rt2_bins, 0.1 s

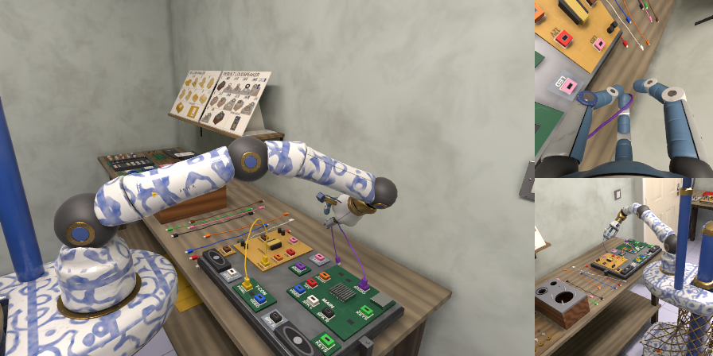R 683 -86 167, 21 74 -64, 92 8 39, 11, tips 0 -9 147, 21 12 147, -6 4 146. Base. Camera 17 -637 588, 57 75 -33, 80 -60 2

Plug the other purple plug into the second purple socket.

0 132 143 131 128 128 128 238 128 128 128 128 128 128 128 128 128 128 128 128
